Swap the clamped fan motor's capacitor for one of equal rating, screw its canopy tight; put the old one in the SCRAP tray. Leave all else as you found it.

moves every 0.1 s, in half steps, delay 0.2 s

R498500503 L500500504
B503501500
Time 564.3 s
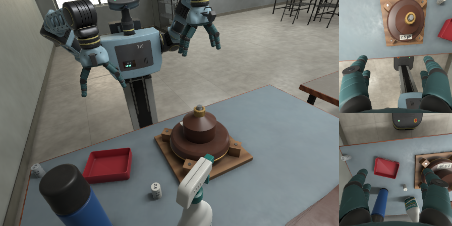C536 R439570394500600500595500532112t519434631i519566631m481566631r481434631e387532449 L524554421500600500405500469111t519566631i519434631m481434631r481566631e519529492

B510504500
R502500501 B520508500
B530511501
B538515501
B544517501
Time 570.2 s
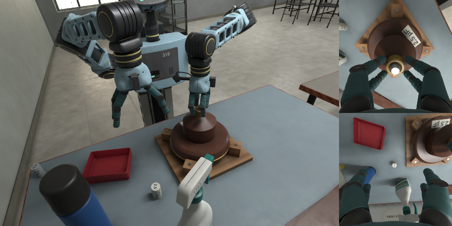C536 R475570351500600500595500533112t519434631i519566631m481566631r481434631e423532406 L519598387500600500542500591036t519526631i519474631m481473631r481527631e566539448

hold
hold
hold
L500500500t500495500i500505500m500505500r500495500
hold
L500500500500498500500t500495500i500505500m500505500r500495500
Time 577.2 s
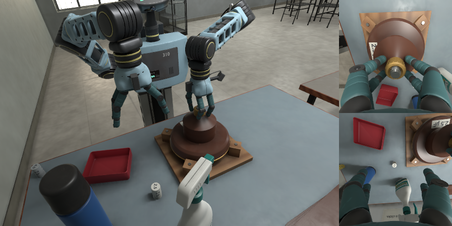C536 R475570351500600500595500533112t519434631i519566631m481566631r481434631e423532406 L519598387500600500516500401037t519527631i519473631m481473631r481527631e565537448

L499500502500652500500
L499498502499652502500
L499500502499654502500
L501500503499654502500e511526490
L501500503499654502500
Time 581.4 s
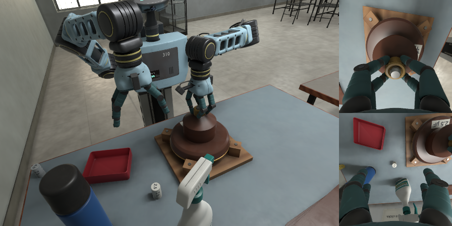C536 R475570351500600500595500533112t519434631i519566631m481566631r481434631e423532406 L519599387500600500433500574018t520516631i519482631m481484630r481515630e571550444

L500496500499348497500
L502496501499350497500
L502496501500350500500e489472510
L502496501500348500500
L502496501501348498500
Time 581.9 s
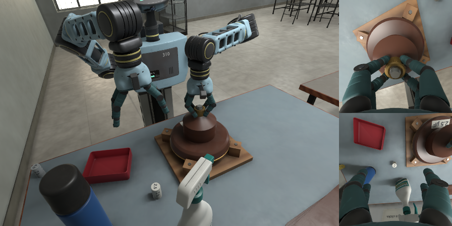C536 R475570351500600500595500533112t519434631i519566631m481566631r481434631e423532406 L519598387500600500404500473018t520516631i519482631m481484630r481515630e569546445

L502496501501348498500
L502496501501348498500
L503496502501348498500e481470510
L503496502501348498500
L503496502501348498500
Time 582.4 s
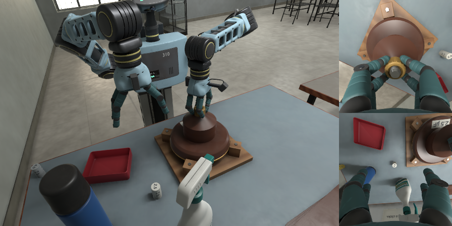C536 R475570351500600500595500533112t519434631i519566631m481566631r481434631e423532406 L519598387500600500463500407018t520516631i519481631m481484630r481515630e567540447

L502496504501348498500
L502496504500348500500
L502496504500350500500e472470512
L502496504500350500500
L502496504500350500500
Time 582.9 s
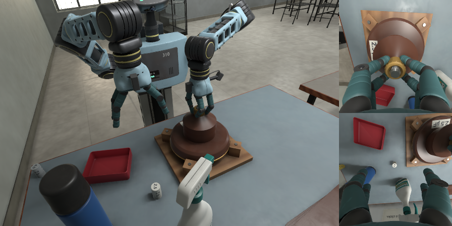C536 R475570351500600500595500533112t519434631i519566631m481566631r481434631e423532406 L519598387500600500568500426018t520516631i519481631m481484630r481515630e563534450

L500496504500348500500
L500496504500348500500
L500496504500352500500
L500496504500370500500
L500496504500396500500
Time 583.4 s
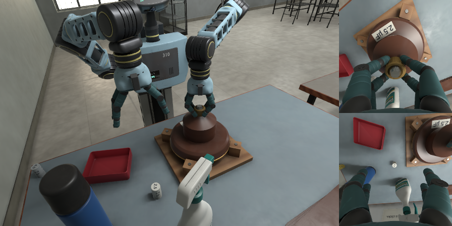C536 R475570351500600500595500533112t519434631i519566631m481566631r481434631e423532406 L519598387500600500598500518018t520516631i519482631m481484630r481515630e557528453

L500496504500432500500
Lt498482492i501528486m501525487r501476488
L498496503i501528486m501525487r501476488
Lt498483493i501526488m501523489r501479490
Lt498482492i501528486m501525487r501476488
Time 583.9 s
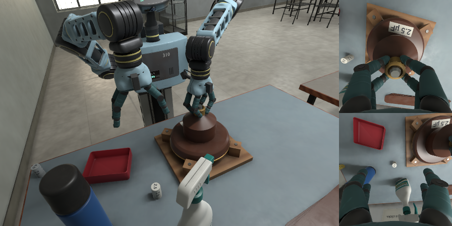C536 R475570351500600500595500533112t519434631i519566631m481566631r481434631e423532406 L519598387500600500579500561018t520516631i519482631m481484630r481515630e553526454

Li501528486m501525487r501476488
Lt499486495i501522491m501519491r501482492
Lt500495499i500508498m500507498r500494498
Lt500501500i500499500m500499500r500501500
L498496503500502500500t500503500i500497500m500497500r500503500
L498498503500504500500t500504500i500495500m500495500r500504500
L498498503500508500500t499508500i500492500m500491500r500509500
L500498504500516500500t499509500i500494500m500490500r500510500
L501498503500534500500t499505500i500497500m500494500r500508500e504504493
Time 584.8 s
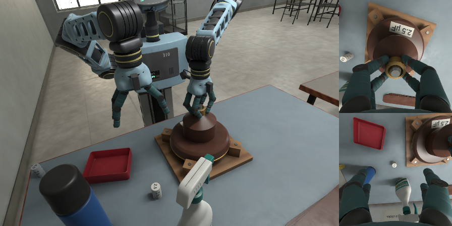C536 R475570351500600500595500533112t519434631i519566631m481566631r481434631e423532406 L519598387500600500580500561027t520521631i519477631m481480631r481520631e553526454

L501500503500558500500m500498500r500503500
L502500501500590500500
L501500503500618500500r500499500
L501500503500638500500
L501500503499648502500
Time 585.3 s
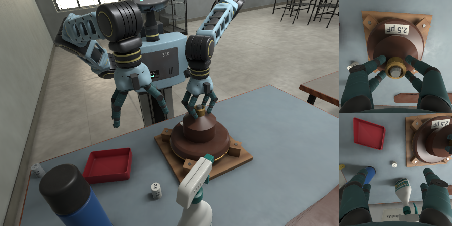C536 R475570351500600500595500533112t519434631i519566631m481566631r481434631e423532406 L519598387500600500598500522038t519527631i519473631m481473631r481528631e556527453

L501500503499652502500
L501498503499652502500
L501498503500652500500e522532485
L501500503500652500500
L501500503500652500500
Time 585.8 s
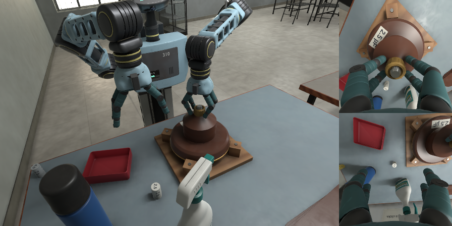C536 R475570351500600500595500533112t519434631i519566631m481566631r481434631e423532406 L519598387500600500577500437038t519527631i519473631m481473631r481527631e563534450

L501500503500654500500
L499500502499654502500
L501500503499654502500e514528487
L501500503499652502500
L501498503499652502500
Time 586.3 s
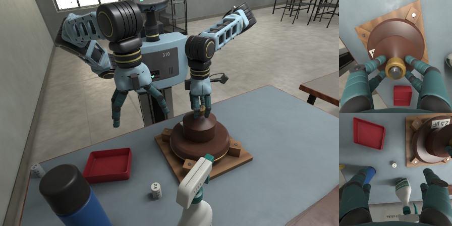C536 R475570351500600500595500533112t519434631i519566631m481566631r481434631e423532406 L519598387500600500486500401038t519527631i519473631m481473631r481527631e567540447

L499498502499652502500
L501500503500654500500
L501500503500654500500e507526488
L501500503500654500500
L501500503499654502500
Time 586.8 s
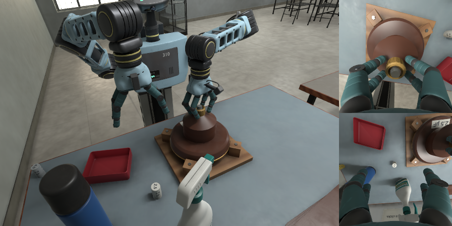C536 R475570351500600500595500533112t519434631i519566631m481566631r481434631e423532406 L519598387500600500404500471038t519527631i519473631m481473631r481527631e569546445

L499498502499654502500
L499498502499654502500e505524491
L501500503500652500500
L501500503500652500500
L501500503502652501500
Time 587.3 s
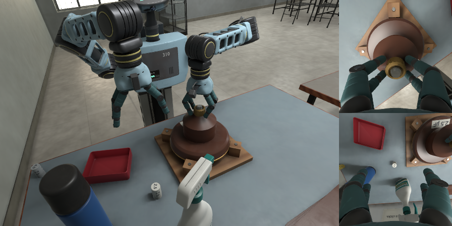C536 R475570351500600500595500533112t519434631i519566631m481566631r481434631e423532406 L519598387500600500420500559038t519527631i519473631m481473631r481527631e571550444

L499498502501654503500e503518495
L501500503501650503500
L499498502499632502500
L501500503500606500500
L501500503500568500500
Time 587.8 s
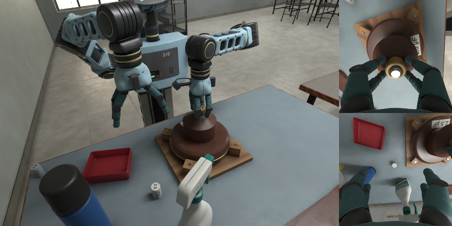C536 R475570351500600500595500533112t519434631i519566631m481566631r481434631e423532406 L519598387500600500508500600038t519527631i519473631m481473631r481527631e571554442

L500498504500536500500
hold
L499498502
L499500502
hold
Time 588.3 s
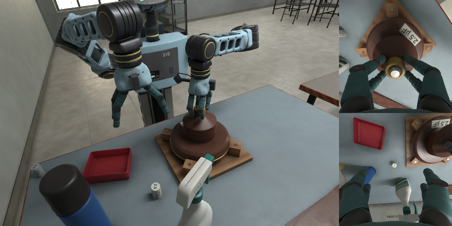C536 R475570351500600500595500533112t519434631i519566631m481566631r481434631e423532406 L519598387500600500545500589038t519527631i519473631m481473631r481527631e571555442

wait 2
Lt500495500i500505500m500505500r500496500
hold
L501498503500498500500t500495500i500505500r500496500
Lt500495500i500505500m500505500r500496500
L501498503500494500500t500495500i500505500r500496500
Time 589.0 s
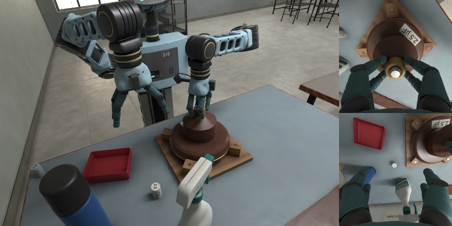C536 R475570351500600500595500533112t519434631i519566631m481566631r481434631e423532406 L519598387500600500545500589030t519523631i519477631m481477631r481524631e571555442

L499498502500492500500t500495500i500505500m500504500r500496500
L499500502498486499500t500499500i500500499m500504501r500496501
L501500503498478499500i500500499m500499500r500496500
L501500503500458500500t500494498i500507498m500505498r500496499
L501500503500434500500t500487495i500518494m500516493r500486494
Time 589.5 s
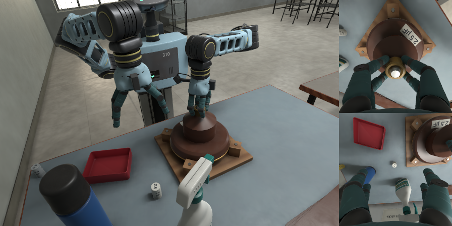C536 R475570351500600500595500533112t519434631i519566631m481566631r481434631e423532406 L519598387500600500539500592024t519520632i519479631m481480632r481519631e571555442

L499498502500404500500t500484494i500523491m500522491r500482492
L499498502501378498500e494480506
L501496503501362498500i500522491r500482492
L499496502499352497500t499484494i500524490m500521491r500479491
L499496502498350499500t499482492i500526487m500523489r500476488
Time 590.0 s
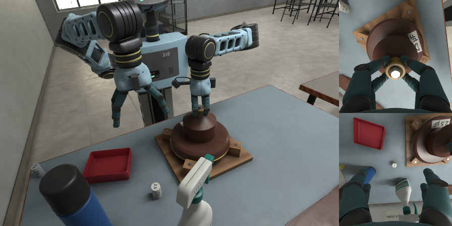C536 R475570351500600500595500533112t519434631i519566631m481566631r481434631e423532406 L519598387500600500487500599018t520517630i519482630m481484630r481517630e571552443

L499496502498348499500i500528487m500524488r500475488
L499496502498348499500e493476508
L499496502500348500500
L499496502501348498500
L500496500501348498500
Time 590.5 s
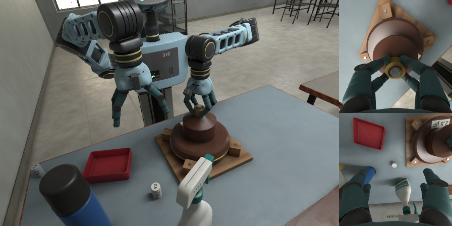C536 R475570351500600500595500533112t519434631i519566631m481566631r481434631e423532406 L519598387500600500409500542017t520516630i519483630m481485630r481517630e570548444

L500496500501348498500e489476507
L502496501498348499500
L502496501498350499500
L502494501501350498500e485470510
L502494501501348498500
